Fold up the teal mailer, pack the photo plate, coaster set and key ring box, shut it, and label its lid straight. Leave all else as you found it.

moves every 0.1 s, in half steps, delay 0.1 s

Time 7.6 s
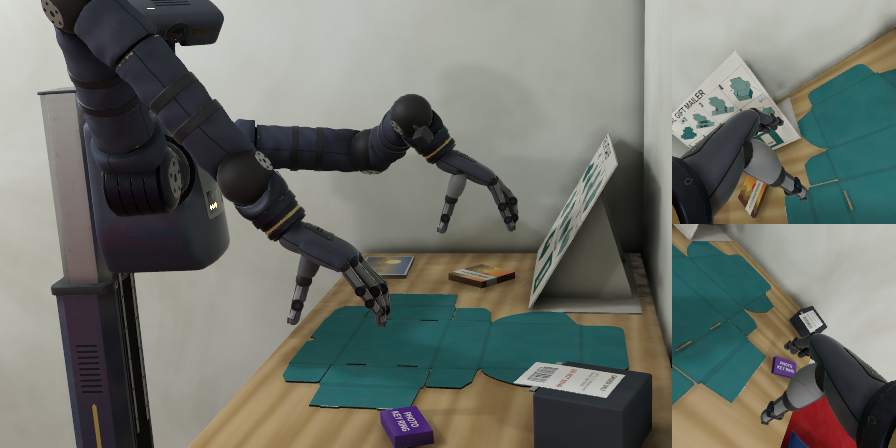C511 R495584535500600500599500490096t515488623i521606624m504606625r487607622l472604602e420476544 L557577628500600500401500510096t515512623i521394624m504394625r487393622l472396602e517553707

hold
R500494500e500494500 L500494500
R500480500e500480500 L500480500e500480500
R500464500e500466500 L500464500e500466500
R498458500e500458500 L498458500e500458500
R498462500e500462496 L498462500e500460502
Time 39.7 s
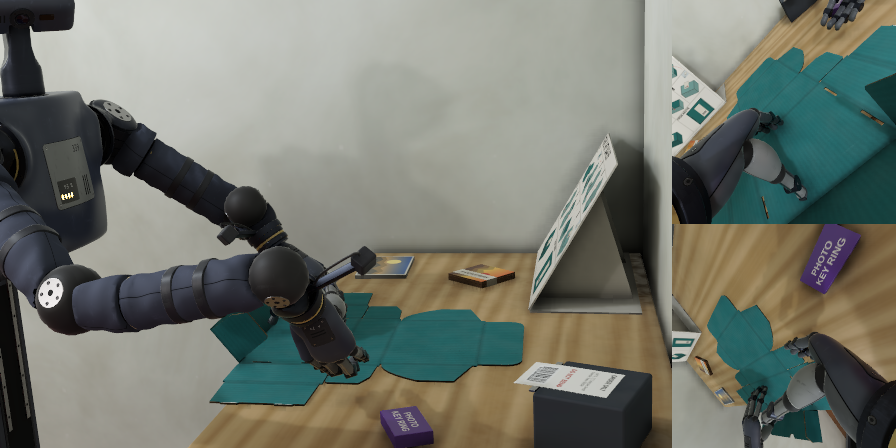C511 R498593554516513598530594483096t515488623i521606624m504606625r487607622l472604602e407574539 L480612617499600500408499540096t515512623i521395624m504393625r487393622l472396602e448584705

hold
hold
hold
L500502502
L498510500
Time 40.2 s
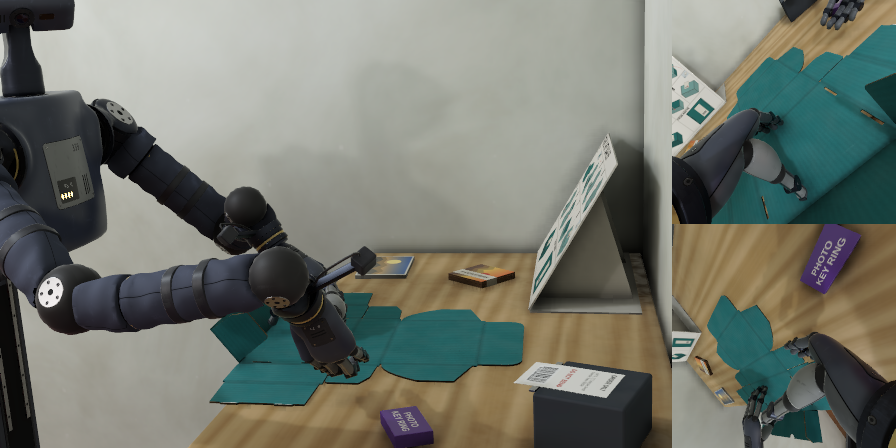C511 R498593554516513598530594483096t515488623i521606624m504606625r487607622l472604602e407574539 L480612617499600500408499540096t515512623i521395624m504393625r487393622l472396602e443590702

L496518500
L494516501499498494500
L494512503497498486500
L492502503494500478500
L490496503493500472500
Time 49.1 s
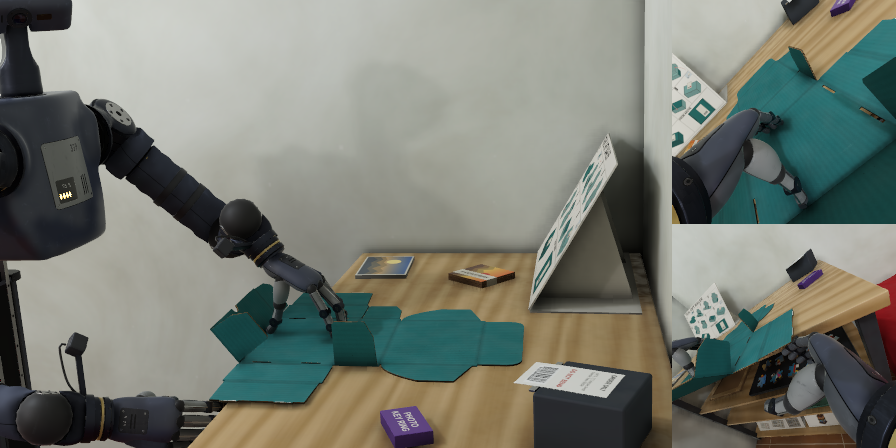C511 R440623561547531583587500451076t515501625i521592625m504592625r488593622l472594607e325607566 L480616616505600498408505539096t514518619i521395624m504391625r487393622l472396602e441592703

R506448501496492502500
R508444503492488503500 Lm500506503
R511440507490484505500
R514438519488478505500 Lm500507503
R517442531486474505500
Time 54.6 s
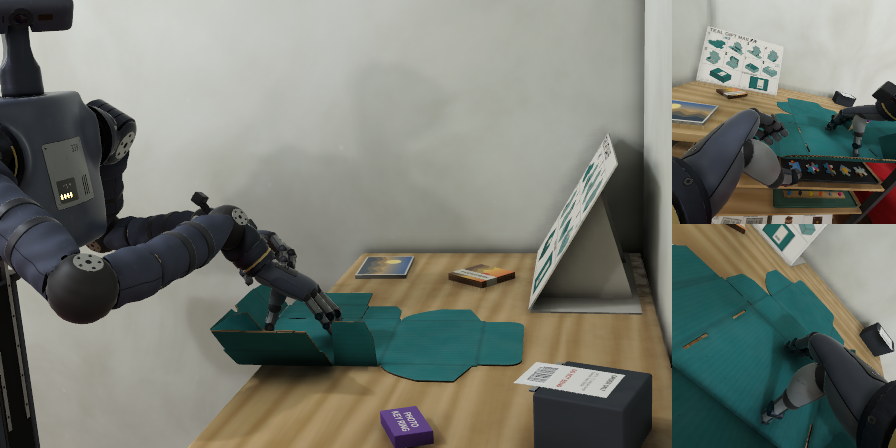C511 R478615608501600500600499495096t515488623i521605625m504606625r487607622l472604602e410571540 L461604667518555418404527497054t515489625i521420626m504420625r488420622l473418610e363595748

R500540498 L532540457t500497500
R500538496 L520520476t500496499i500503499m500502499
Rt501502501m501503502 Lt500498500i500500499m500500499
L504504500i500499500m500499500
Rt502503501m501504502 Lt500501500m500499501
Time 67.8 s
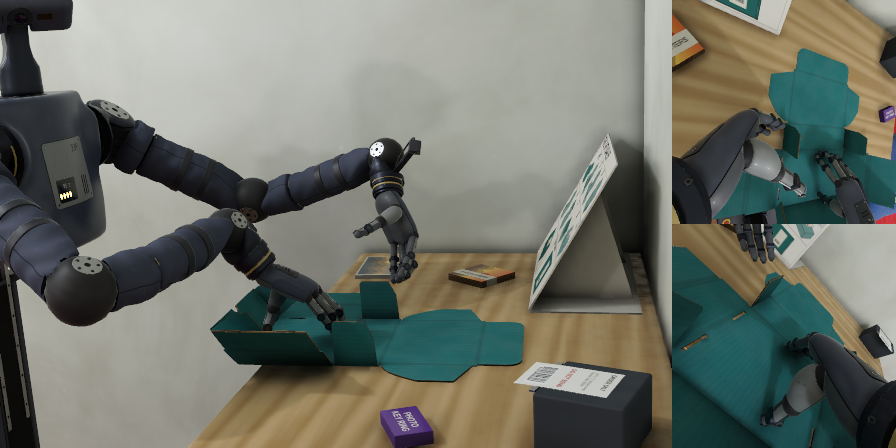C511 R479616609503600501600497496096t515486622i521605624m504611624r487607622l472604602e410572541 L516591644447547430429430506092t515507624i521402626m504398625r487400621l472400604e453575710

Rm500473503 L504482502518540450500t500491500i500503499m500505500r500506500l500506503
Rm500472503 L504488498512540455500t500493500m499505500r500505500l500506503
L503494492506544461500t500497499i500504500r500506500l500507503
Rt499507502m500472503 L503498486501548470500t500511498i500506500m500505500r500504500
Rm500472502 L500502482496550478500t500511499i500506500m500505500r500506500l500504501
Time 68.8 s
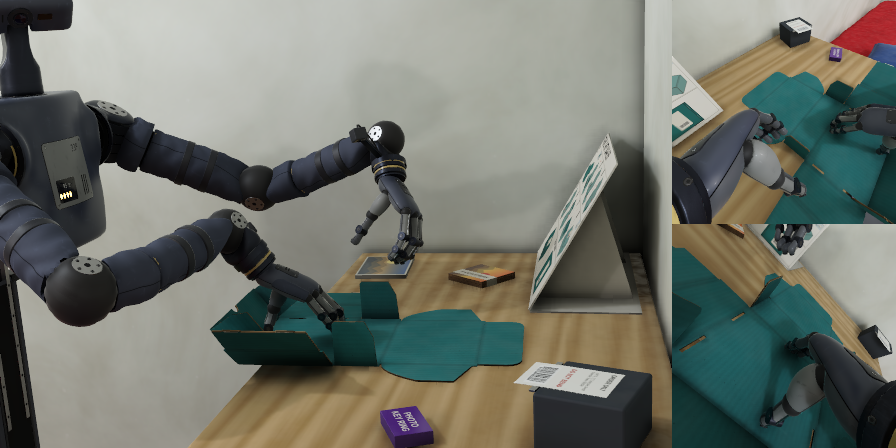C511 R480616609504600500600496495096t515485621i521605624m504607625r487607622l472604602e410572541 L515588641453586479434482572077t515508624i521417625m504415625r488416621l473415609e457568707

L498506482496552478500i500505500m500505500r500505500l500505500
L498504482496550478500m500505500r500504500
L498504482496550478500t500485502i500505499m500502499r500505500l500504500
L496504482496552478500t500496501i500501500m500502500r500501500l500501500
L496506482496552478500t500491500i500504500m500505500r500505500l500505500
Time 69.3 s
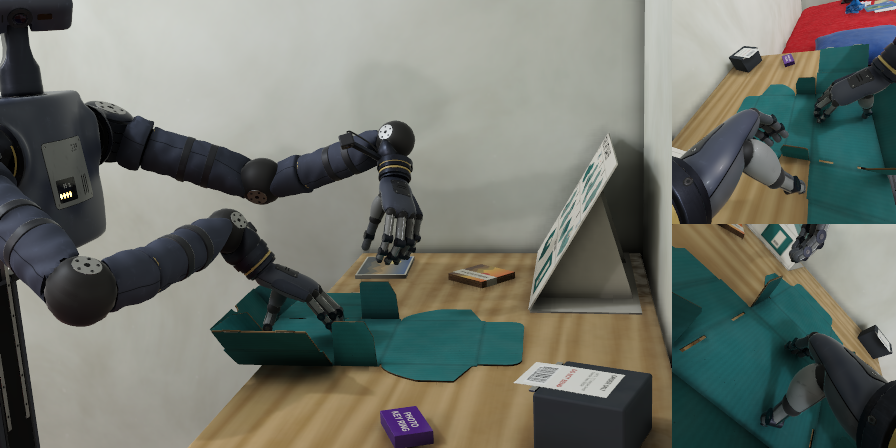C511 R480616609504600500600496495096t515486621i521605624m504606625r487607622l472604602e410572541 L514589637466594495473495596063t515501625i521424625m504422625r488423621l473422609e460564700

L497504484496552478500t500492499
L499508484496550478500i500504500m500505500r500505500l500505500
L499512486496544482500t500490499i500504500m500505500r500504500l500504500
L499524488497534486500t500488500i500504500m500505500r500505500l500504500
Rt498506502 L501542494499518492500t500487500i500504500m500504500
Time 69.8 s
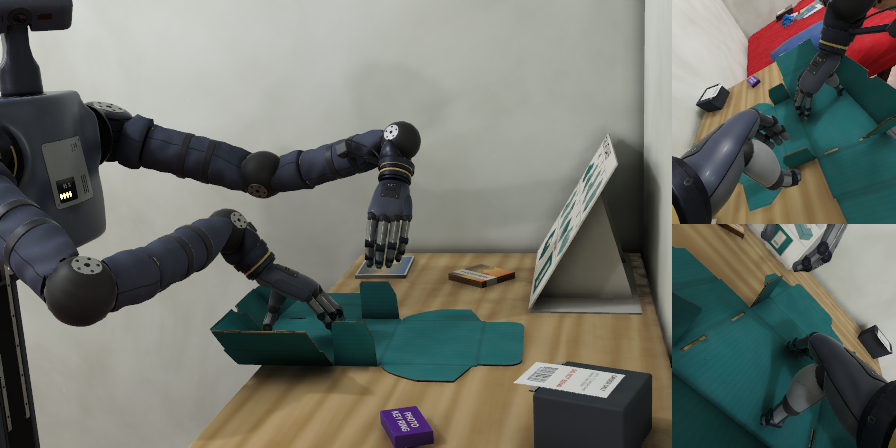C511 R480616609504600500600496495096t515486621i521605624m504606625r487607622l472604602e410572541 L512590634484599503518500598045t515489624i521429625m504430625r488430621l473428609e462560693

L504560498t500487500i500504500m500504500r500504500l500503500
Rt498506501 L504564500t500489500i500504500r500502500
Rm500476502 L504554498t501489498i500506499m500504499l500502500
L504528498t500499500i501500500m500501500
Lt500494499i500502500m500502500
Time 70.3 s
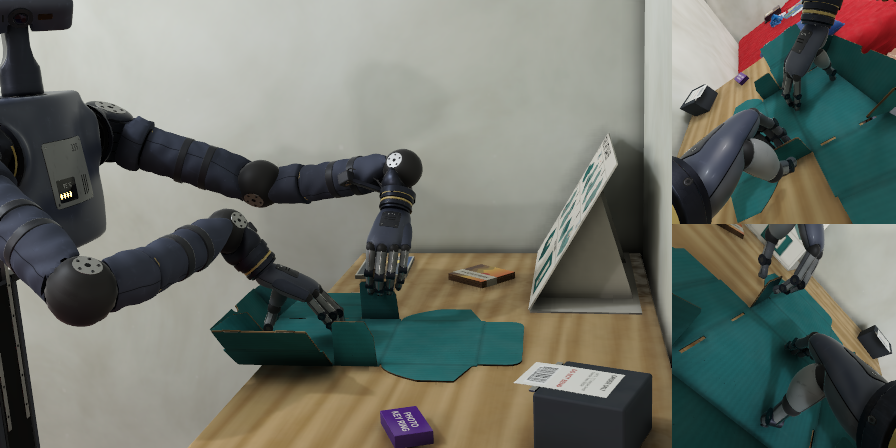C511 R480616609504600500600496495096t515486621i521605624m504605625r487607622l472604602e410572541 L512604633487599504523500597020t516471624i521436625m504436625r488434621l472432609e460564691

Lt501485496i500507498m500504499
Rm500476502 Lt500499500i500499500m500499500
Lt499506502i500497501
Rm501476502
L506506497
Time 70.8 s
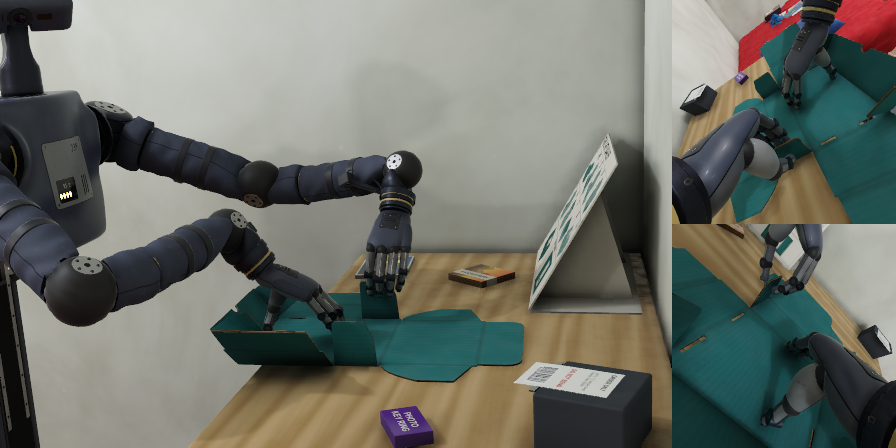C511 R480616609504600500600496495096t515486621i521605624m504606625r487607622l472604602e410572541 L512604633487599503522500597019t515469624i521436625m504435625r488434621l472432609e460564691

L508506495
Rm500477502
L504504498
hold
hold
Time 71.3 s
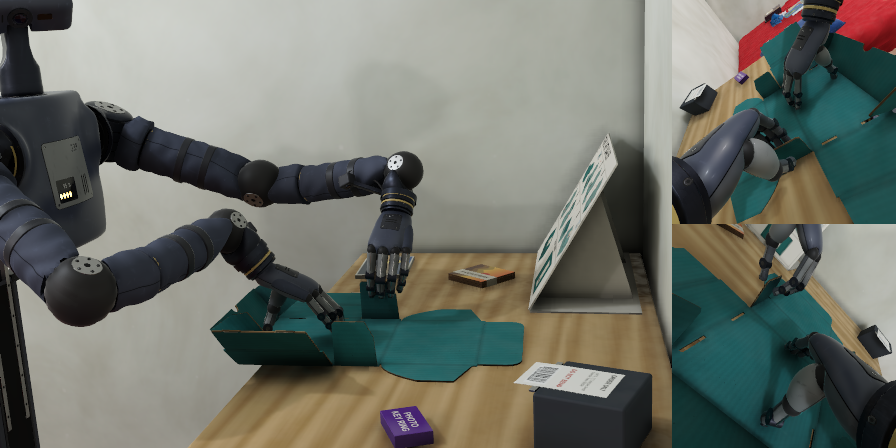C511 R480616609504600500600496495096t515486621i521605624m504606625r487607622l472604602e410572541 L513604633487599504522500597021t515471625i521435625m504435625r488434621l472432609e460563690

Rt498506501
Lt500494500i500505500m500504500r500504500l500505500
hold
Rm501478502 Lt500494500i500505500m500504500r500505500l500505500
Rt497506501 Lt500494500i500505500m500504500r500505500l500505500
Lt500495500i500505500m500504500r500505500l500505500
Lt500495500i500505500m500505500r500505500l500505500
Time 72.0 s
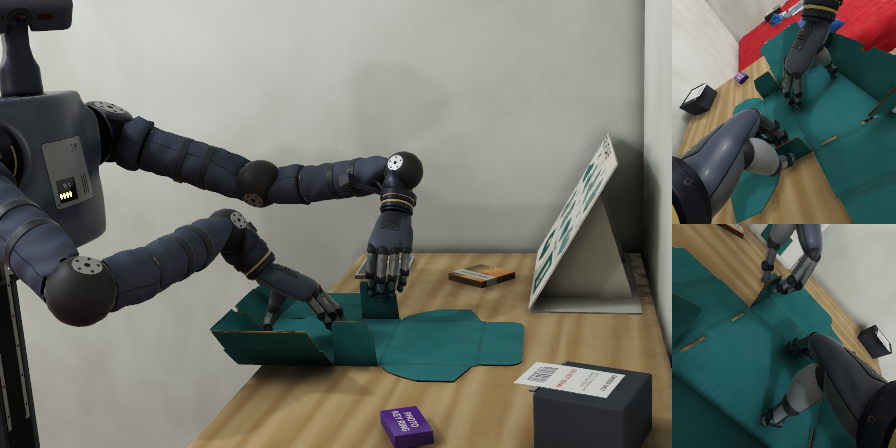C511 R480616609504600500600496495096t515486621i521605624m504606625r487607622l472604602e410572541 L513604633487599503522500597009t515464625i521441626m504440625r488440621l472439609e460564690

Rm500478502 Lt500495500i500506500m500505500r500505500l500505500
Lm500505500r500505500l500505500
Lt500498499i500500499m500505500r500505500
Lt501493498i500504499m500500499r500501500l501505500
Lt502486495i500507498m500500499r500502499
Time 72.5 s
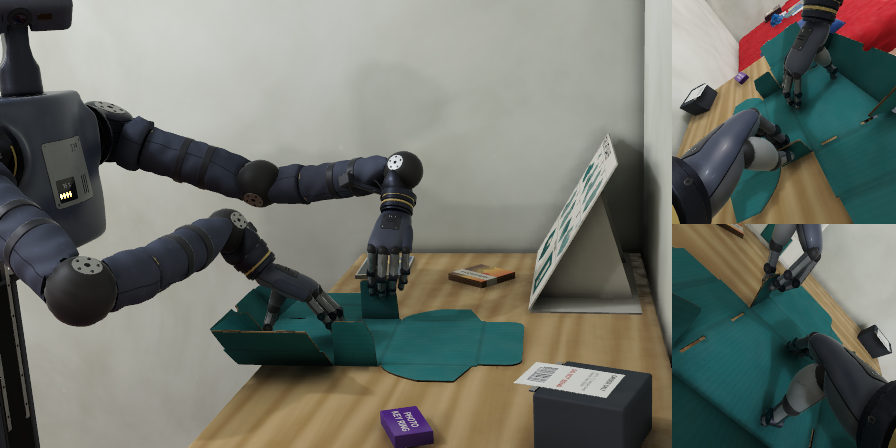C511 R480616609504600500600496495096t515486621i521605624m504606625r487607622l472604602e410572541 L513604633487599503522500597000t515462626i521446626m504446626r487447622l472446609e460564690

Rm500479502 Lt502480492i499510496m500502498r500503499
Lt502480492i499511496m500504498
Lr501504498
L500502498497500494500i499511496
L490500501494500480500e487538553
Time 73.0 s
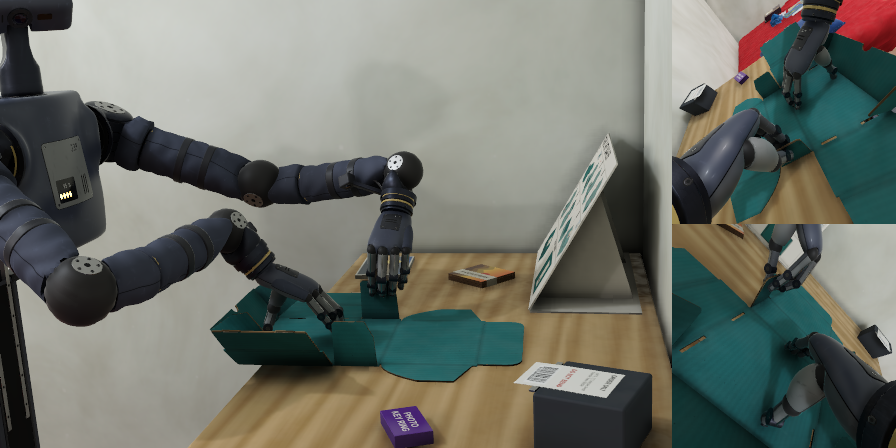C511 R480616609504600501600496495096t515486621i521605624m504606625r487607622l472604602e410572541 L513604633487599503523500597000t515459625i521447626m504446625r487446622l473450609e460564690

L480496506493500470500
L475496508491500467500
Rm501480502 L472498507491500467500
L472502505491500467500
L470504505491500467500
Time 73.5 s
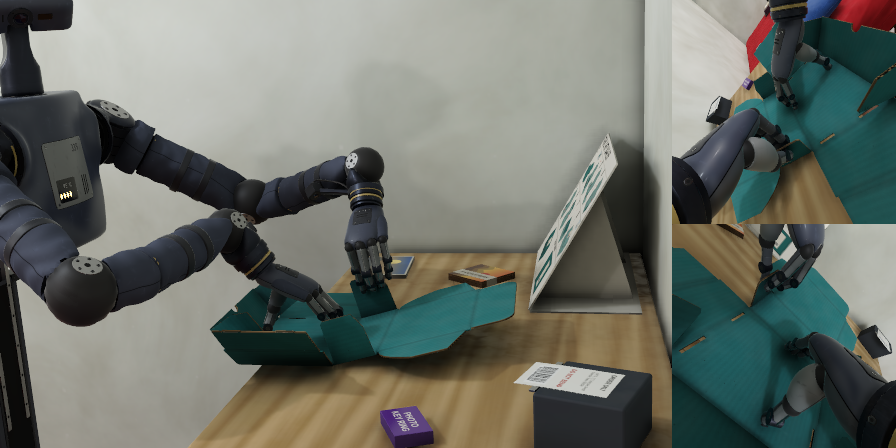C511 R480616609504600501600496495096t515486621i521605624m504606625r487607622l472604602e410572541 L508602634517598496523500597000t514459625i521447626m503446625r487446622l473450609e454576707

L469508507493500467500
L467512507493500469500
L465516507493502472500
L463520509494502476500
Rm500481502 L461526510497500484500
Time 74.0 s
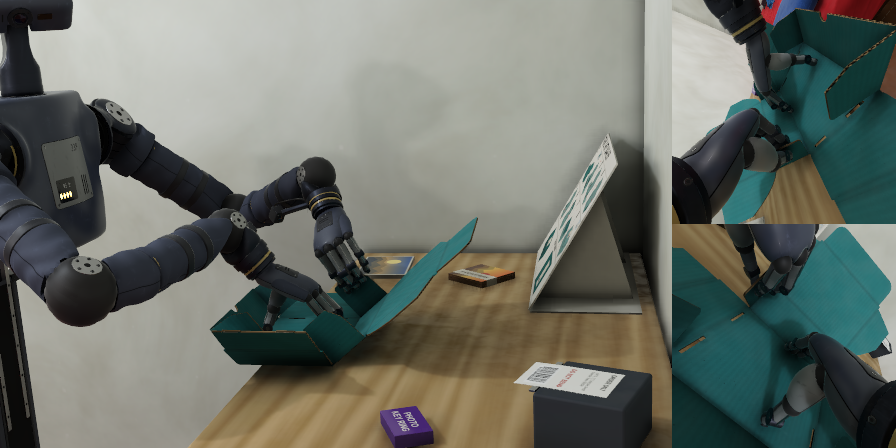C511 R480616609504600501600496495096t515486621i521605624m504606625r487607622l472604602e410572541 L500603636546588489523500597000t513459625i521447626m504446625r487447622l473450609e443585722

L463534507
L469540507503500510500t506481493r500503499
L478544506506500520500
L488544503506500522500
L496536502506498520500t508481493m501502499l503503498
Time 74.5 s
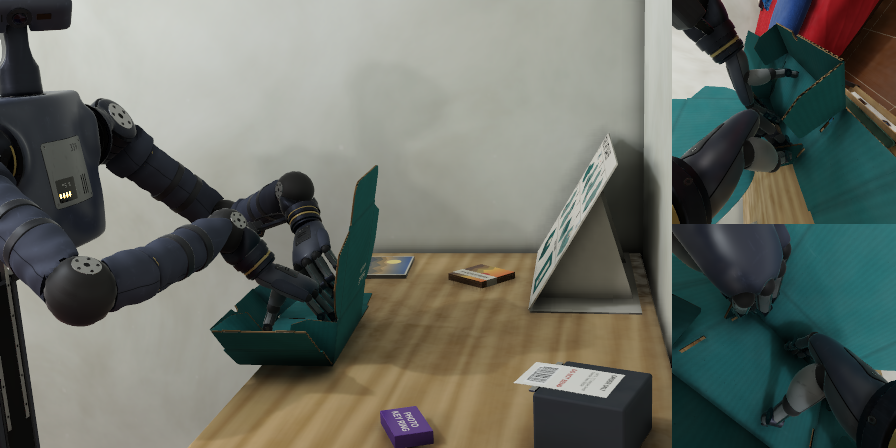C511 R480616609504600501600496495096t515487622i521605624m504606625r487607622l472604602e410572541 L491609638545588489524500597000t512460625i521447626m504446624r487447621l471448610e436589728

Rm500482502
Rt498505501
Rm500484502
Rm500485502 Lm500502500l500501500
hold
Rm500486502 L506516501500500504500
Rt499505501
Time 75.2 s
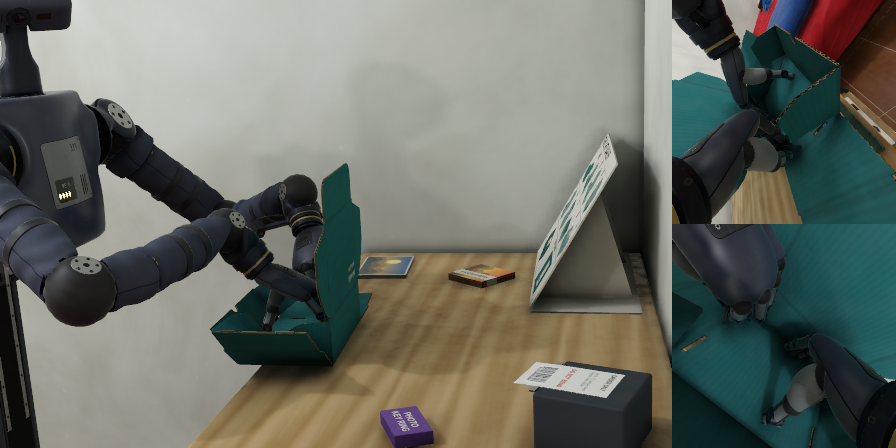C511 R479616609504600500600496495096t514488622i521605624m504604626r487607622l472604602e410572541 L490611638541591490523500597000t513460625i521447626m504446625r487447621l472448610e436589727

Lt507481493i499511495l501503499
Rm500487502
hold
Rm499488502
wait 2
Rm499489502
Rt500504501
Rm500490502
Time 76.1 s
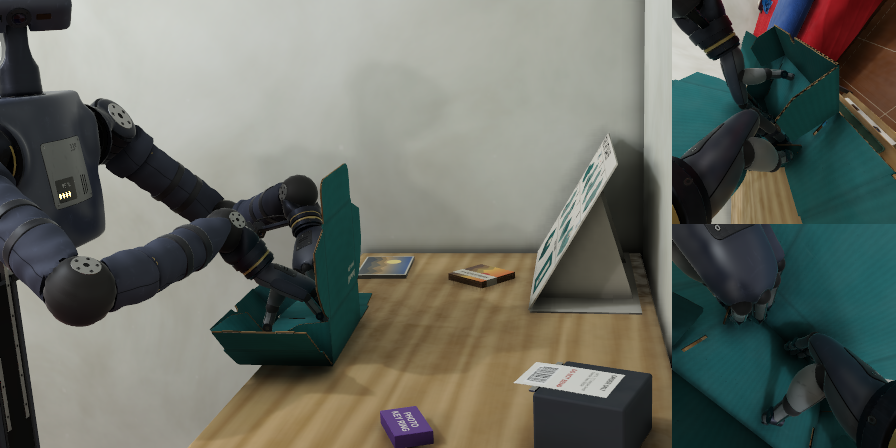C511 R479616609504600501600496495096t515488622i521605624m504604626r487607622l472604602e410572541 L490611638541591490524500597000t514459625i521446626m504446625r487447621l472448609e436589727

Lt508481493m500502499
Rm500491502
hold
Rt500504501
Rm499492502
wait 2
Rt501504501m499493502
hold
Lt508478491i499513495m500503499r501503499
Rm499494502 L504522502t509467483i499520491m500506497r501504498l502503499
L504530502t510460476i499524488m500508495r501505498
Rm499494501 L506536501
Rm499494501 L506542501t507460476m501509495l500502499
Rm499495501 L506544501
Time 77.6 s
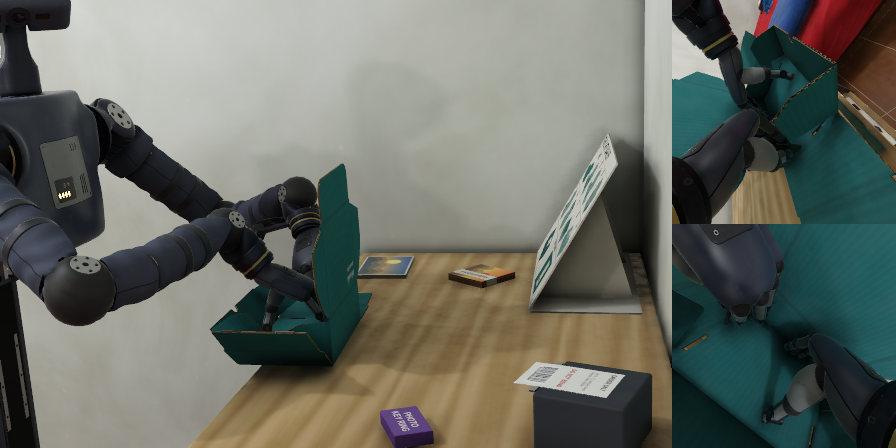C511 R479616609503600500600497495096t515489622i521605624m504605626r487607622l472604602e410572541 L490612638542590489524501597000t514458624i520447626m503447624r487448621l473449609e435590727

Lt507460476
hold
Rt502502501
hold
hold
Rm500494502
Rt503502500
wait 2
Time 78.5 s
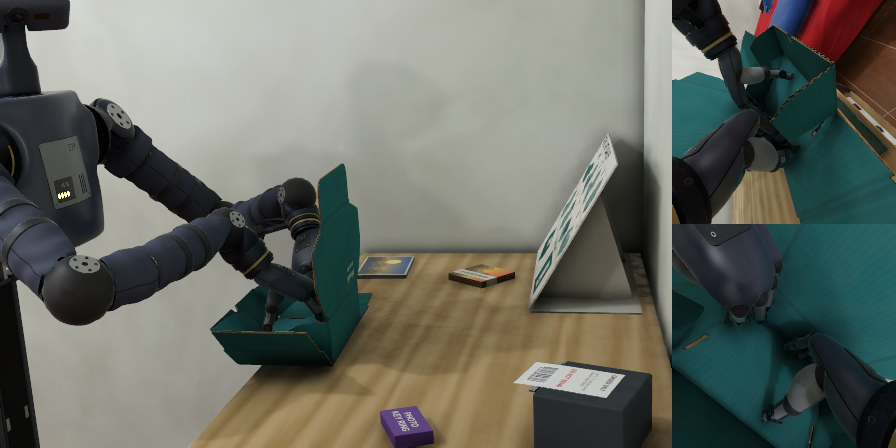C511 R479616609503600500600497495096t515490623i521605624m504606625r487607622l472604602e410572541 L490612638542590489524501597000t513458624i520447626m504447624r487447621l471448609e435590727

Rt503503501
hold
hold
hold
hold
Rm499495502
hold
hold
hold
Rt503502500m498495501
hold
Rt503503501
hold
hold
Rt504503501
hold
Rm499494502
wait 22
Rm499494503
hold
hold
Rm499494502
hold
hold
hold
hold
hold
Rm499494501
hold
hold
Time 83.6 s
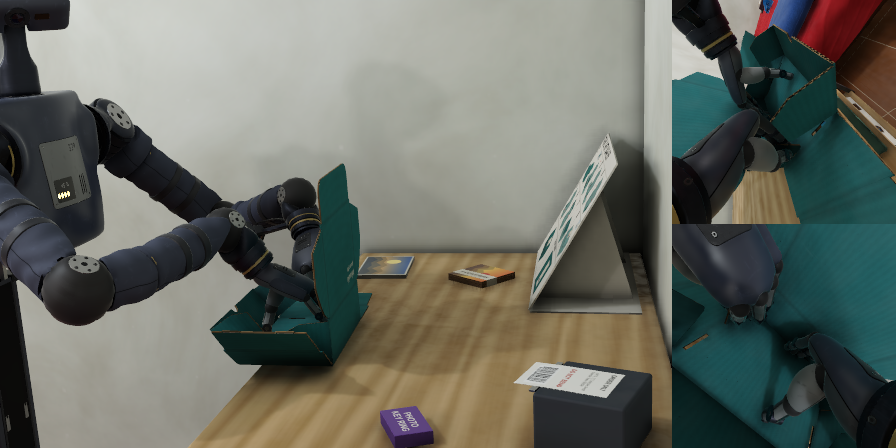C511 R479616609503600501600497496096t515490623i521605624m504606625r487607622l472604602e410572541 L490612638542590489524501597000t513458624i520447626m504447624r487447621l471448609e435590727

R497510494t503505501i500498501m499491501r500496500l500498501e504492496 L506546501
R495476494t503506502i500497501m499489501 L506550501
R497442490496502504500t501502501m499488501l500498501
R497420484492500503500t498500501i500496500m500498499r500497499l500498501
R491412469484500503500m501503499
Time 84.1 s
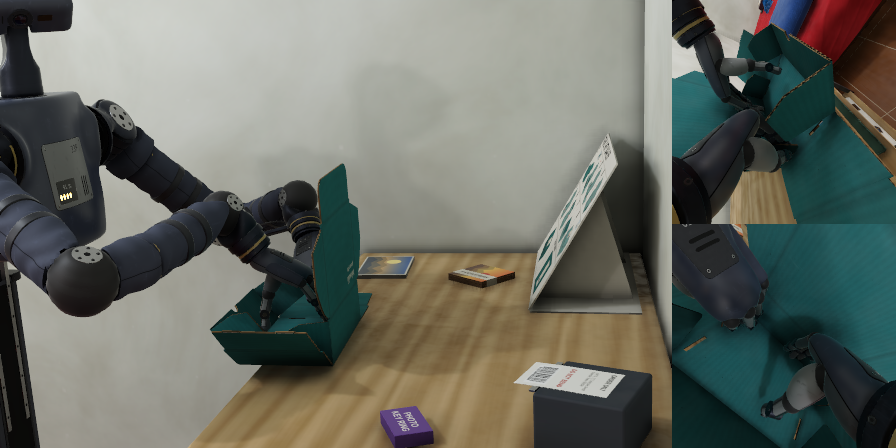C511 R477607607500600498600500495089t518495624i521602625m503595626r487603622l472602604e411568539 L490613638542590489524501597000t512458624i520447626m504447623r487448621l471448609e435590727

R487408451478502502500t498502500i500497500m501502499r500498500l500501500e512436479
R485418441482508502500t499505501i500500501m501500500r500498500l500498501
R482434437494516499500t499509501i500498501m500496500r500496500l500496502
R478460436515528493500t499502500i500498500m500499500r500497500
R474482432533540485500t500508501i500494500m500498500r500497500l500499500
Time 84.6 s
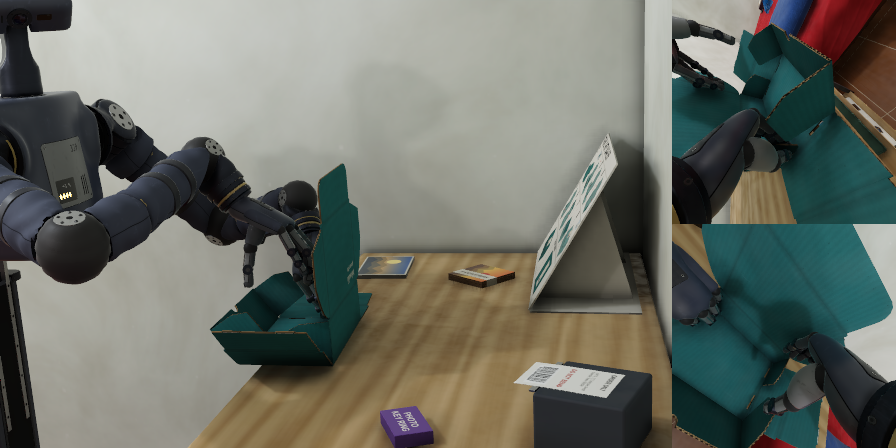C511 R471585593501599488599497486081t515501625i520598626m504596625r488597621l472596606e412555533 L490613638542590489524501597000t512458624i520447626m504447623r487448621l471448609e435590727

R470494431541548482500t500498499i501499499
R470496434541548484500t500500499i500501500r500497500l499500500
R470496436541548484500t500511500i500496501m500495500l499501500e409508450
R468500435541546482500t500501500i500499500m500499500r500498500e399500453
R460510431541538482500t500507500i500495500m500497500e375494451
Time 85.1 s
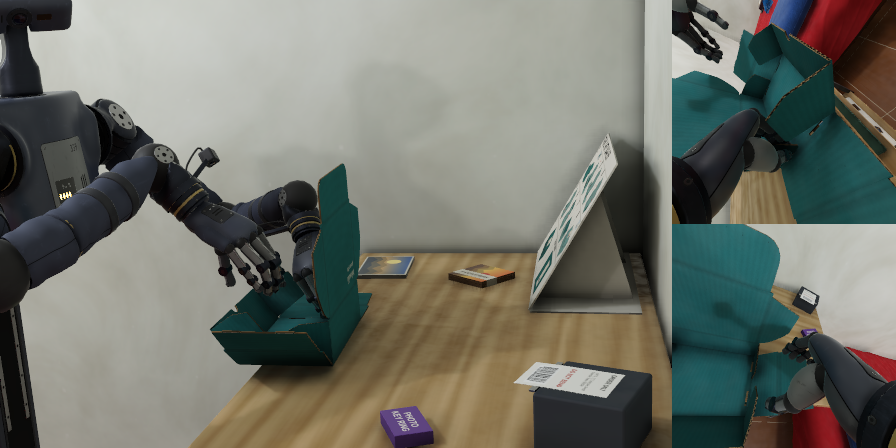C511 R462581576520596521582495443071t515507625i521593627m504592625r488594621l472593608e390559518 L490613638542590489524501597000t512458624i520447626m504447623r487448621l471448609e435590727

R451522428538528480500t500494499i500500499m500501500e349476454
R441536427534516477500e324440460
R435548430530506473500m500501500e323400476
R445558451526500474500t500497500
R464566475522498478500
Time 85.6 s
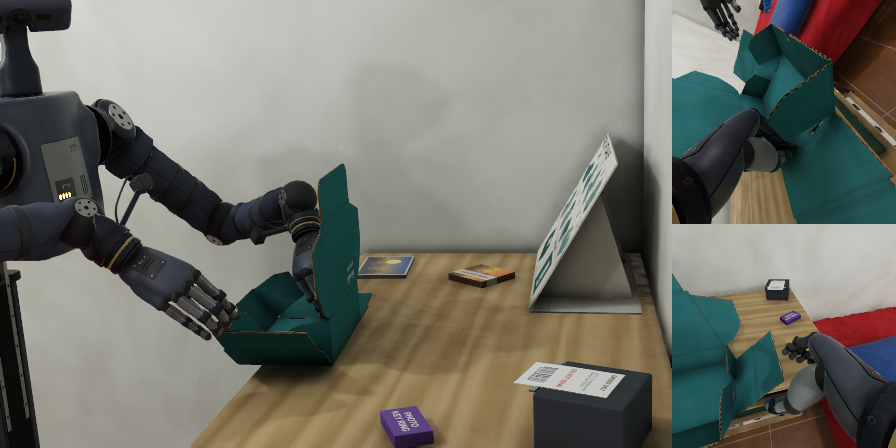C511 R447589558545577544570500429075t515502624i521593626m504593625r488593621l472594607e348547507 L490613638542590489524501597000t512458624i520447626m504447623r487448621l471448609e435590727

R480572496522500480500
R489572513522500480500
R499564530522500480500
R513544549520500482500
R521524550517500484500
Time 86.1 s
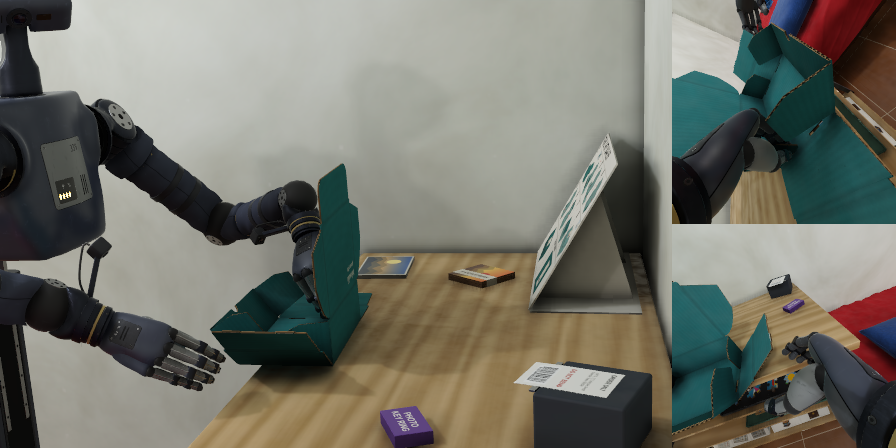C511 R442605562558556559571500430077t515501625i521593626m504593625r488593621l472594607e340544508 L490613638542590489524501597000t512458624i520447626m504447623r487448621l471449609e435590727

R517510527
R509504505
hold
hold
R512486517498502504500
R517474533494500505500
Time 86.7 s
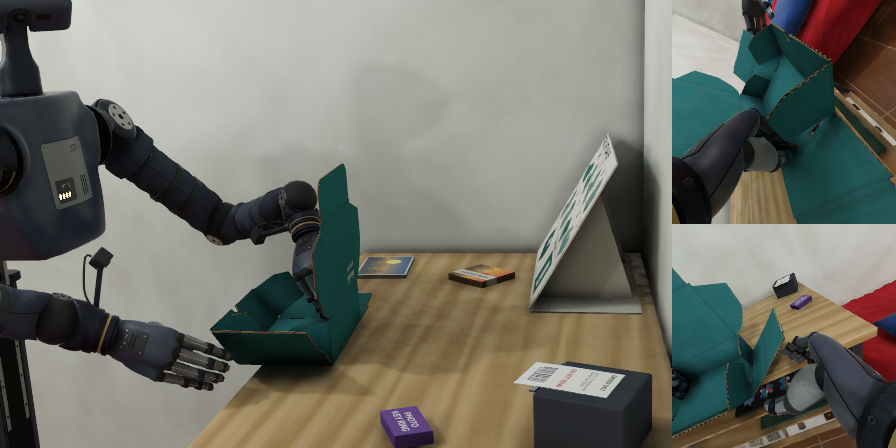C511 R444606568561550562571500430077t515501625i521593626m504593625r488593621l472594607e341553509 L490613638542590489524501597000t512458624i520447626m504447623r487448621l471448609e435590727

R515484531487496493500
R510500521484494481500
R507508515482492476500e501528508
R507510513482492474500e501526508
R507510513481490472500
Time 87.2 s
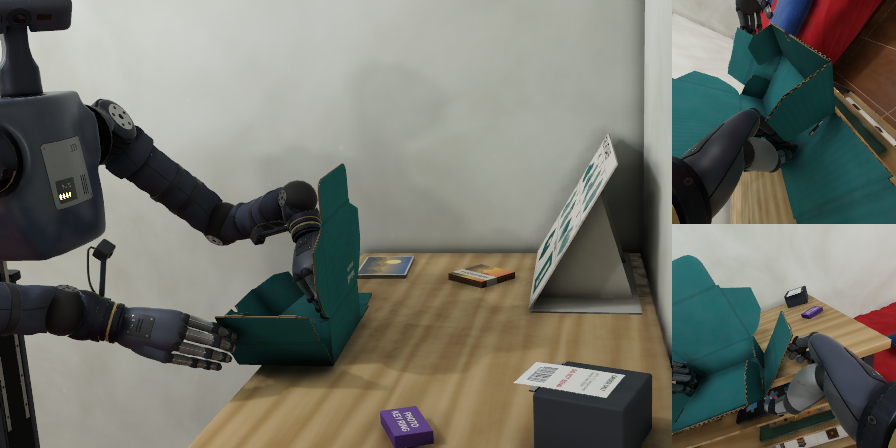C511 R446603574564550558573485433077t515501625i521593625m504593625r488593621l472594607e344560510 L490613638542590489524501597000t512458624i520447626m504447623r487448621l471449609e435590727

R505512514481492472500i501499500
R508510517482498478500
R510508523484506483500
R513504531487518493500i500499500
R517502535490530499500
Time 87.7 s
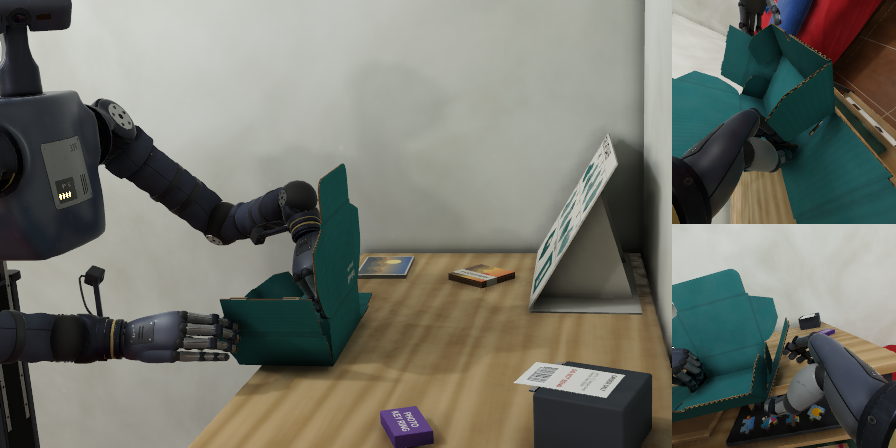C511 R447604579573544552568457440077t515501625i521593625m504593625r488593621l472594607e344569515 L490613638542590489524501597000t512458624i520447626m504447623r487448621l471448609e435590727

R519498536490532503500
R521496534488526501500
R528488526486514497500
R536478517483502492500
R539478508481488490500
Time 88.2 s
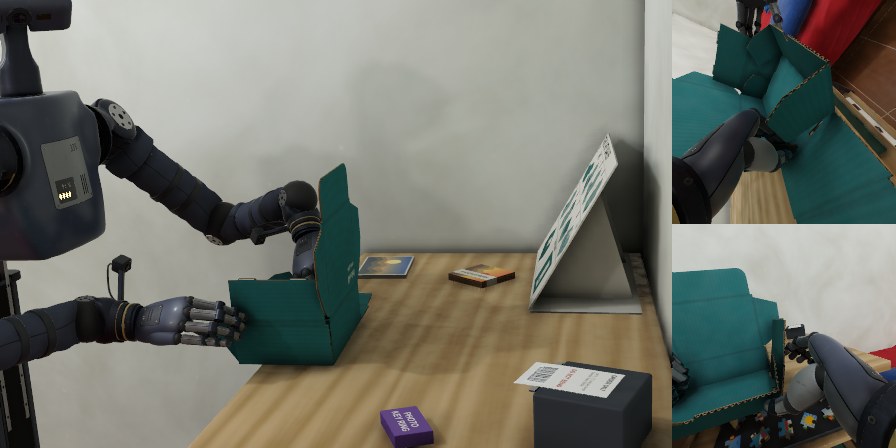C511 R452603587584547528552449431077t515501625i521592625m504593625r488593621l472594607e351588527 L490613638542590489523501597000t512458624i520447626m504447623r487448621l471449609e435590727

R538484502481476494500t500501500i501498500r500497500l501497501
R530490501480472500500i501499500m500499500r500499500l501500500e519456462
R522494504478472506500i501499500r500497500l500498501
R519496508479472510500t500507501i500497501m500498500r500495500l500496501
R519500510477474514500t500509501i500496501
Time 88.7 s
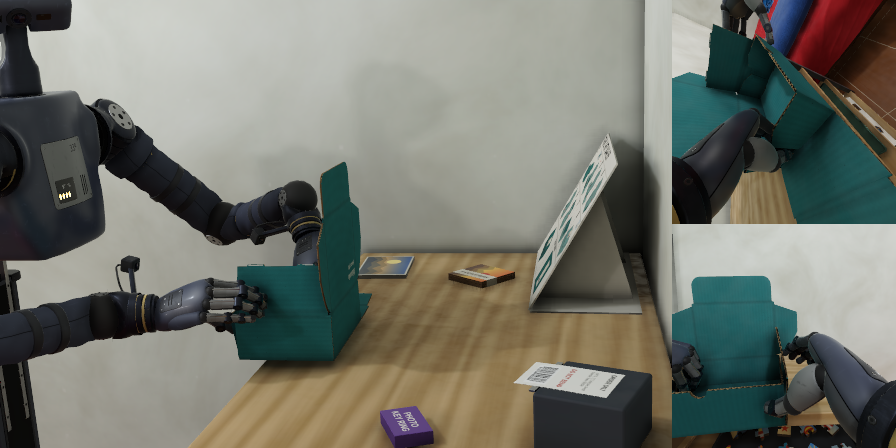C511 R458598588579550535561436453077t515499624i520591625m504592625r488591621l473593608e356581521 L490613638542590489523501597000t512458624i520447626m504447623r488448621l471449609e435590727

R519502510476478518500m500498500
R517502510476482520500l500499500
R517504514476486522500t500506500i502497500r500499500
R519506514474488524500
R519508514474488526500i502496500r500499500
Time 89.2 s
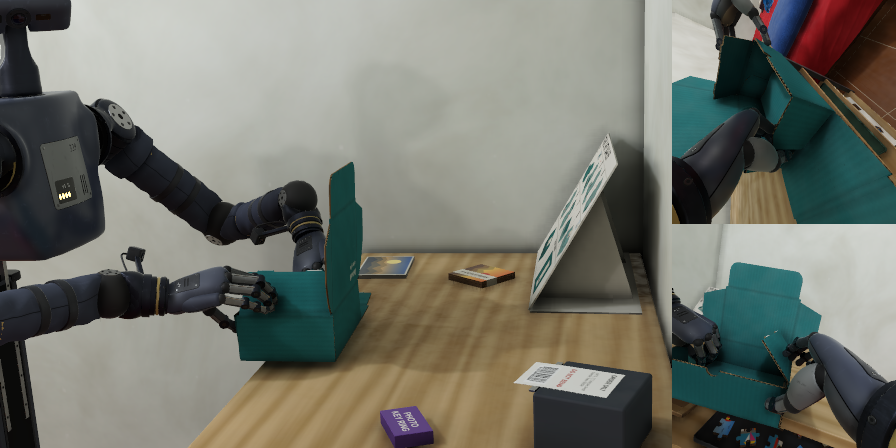C511 R461598591564568535577439479071t515504625i519590626m504590625r488587621l473588609e362572516 L490613638542590489523501597000t512458624i520447626m504447623r488448621l471449609e435590727

R515508515472490527500t500506500i502495500m500498500r500498500l500499500
R513510515472492527500l500498500
R513512515473492529500e565470504
R513514515473492529500t500503500i501498500m500499500r500501500l500501500
R513516515474494526500t501500500i500502500m500500501r500504500l500503500
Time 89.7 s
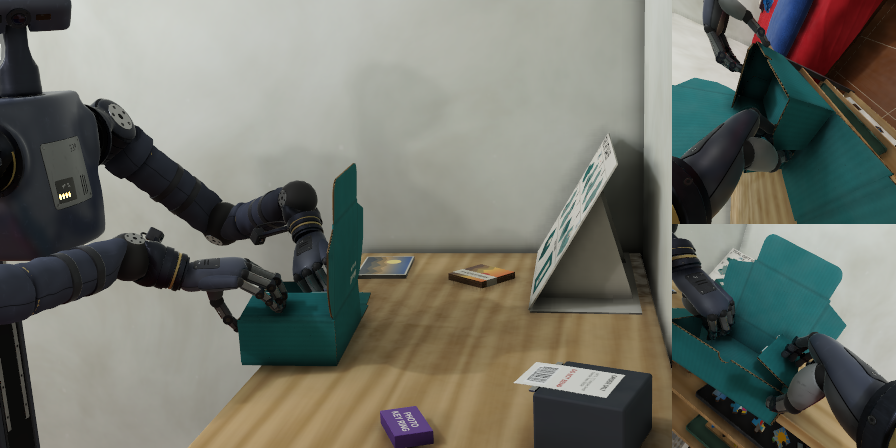C511 R463599593544587520589455499067t515506625i521586625m504589625r488584621l473586609e377564515 L490613637542590489523501597000t512458624i520446626m504447623r488448621l471449609e435590727

R511516511486496519500t500498500i500504500m501501501r500506500l500503500
hold
R504514500499498506500l500502500
R504514500l500503499
hold
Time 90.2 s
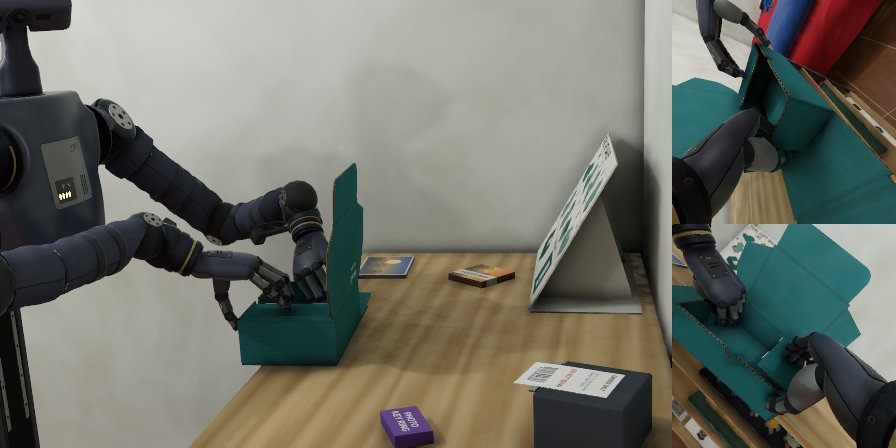C511 R463600594534593510593465506071t515504625i521589625m504591625r488590621l472590609e385562517 L490613637542590489523501597000t512458624i520447626m504447623r488448621l471449609e435590727

R506514501501498506500t500502500i500498500m501497501r500498500l500499500
R508516501495488514500t501508500i500495500
R510520501490478521500t501518499i500490500m500495500r500494500l500498500
R508518499490470521500t501526498i500487500m500492500l499499500
R503518494492468519500t500521498i500491500m500494500l499501499
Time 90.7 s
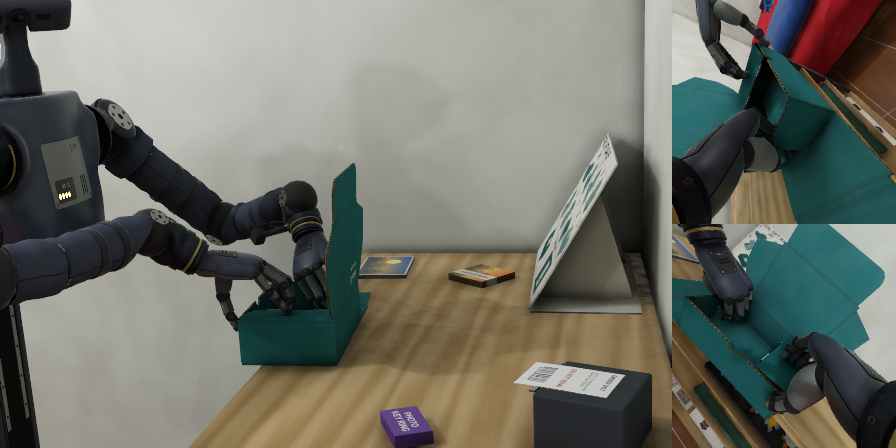C511 R464600594528596508594471516064t516508625i521584625m504590625r488588621l473586610e387559516 L490613637542590489523501597000t512458624i520447626m504447623r488448621l471449609e435590727

R501516490493466515500t499512499i500499500m500497500r500497501
R499514488497466512500t498499500i500506500l499503499
R501512486499470510500t496486500i500514500m500505500r500503500l500507498
R501510484497474510500t496491500i500506500m500498500r500496500l499504499
R501510486497476508500t497486500i500509500m500506501r500504500l499510497e502470496
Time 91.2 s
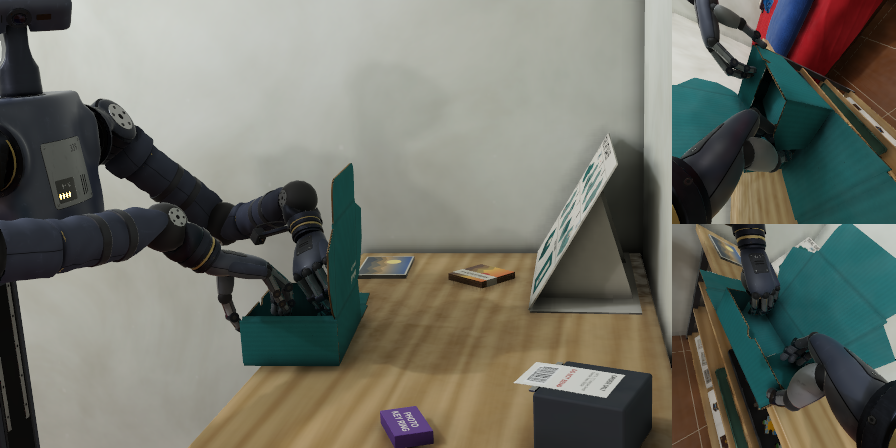C511 R462601593516598509587481546057t517513625i521583625m504587625r487589621l473584611e385550513 L490613638542590489523502597000t512458624i520446626m504447624r487448621l471449609e435590727

R503510488497476508500t499494500i500504500m500502501r500501500l499506498
R503512488499472508500t500493500i500507500m500507501r500506500l499508497
R509512489499470506500t500498500i500502500m500504500r500504500l500503499
R515512493498466504500i500501500r500502500
R520510496500462504500t500502500i500498500m500497500r500497500l500498501
